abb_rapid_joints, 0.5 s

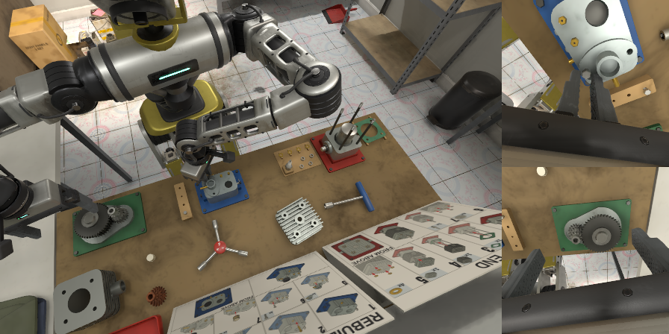R joints -4 89 26 131 -77 107 -137, 283 -349 225, 0 0 -100, 0 -100 0, 110. L joints 99 5 -107 119 90 -71 -26, 256 -31 84, 0 0 -100, 66 -75 0, 14. Torso joints 391. Base. Camera 590 -49 736, -40 21 -89, 47 88 -1
T_ROB_R: MoveAbsJ [-3.9,88.6,25.5,130.9,-76.5,107.1,-137.5], vmax, fine, tool0;
T_ROB_R: g_MoveTo 110.0;
T_ROB_L: MoveAbsJ [99.4,4.7,-107.4,119.3,90.4,-71.0,-25.5], vmax, fine, tool0;
T_ROB_L: g_MoveTo 14.1;
Set_torso [390.5];
Set_base [0.0,0.0,0.0];

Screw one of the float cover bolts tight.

T_ROB_L: MoveAbsJ [99.0,4.6,-107.2,119.2,90.2,-71.5,-21.3], vmax, fine, tool0;
T_ROB_L: g_MoveTo 6.2;
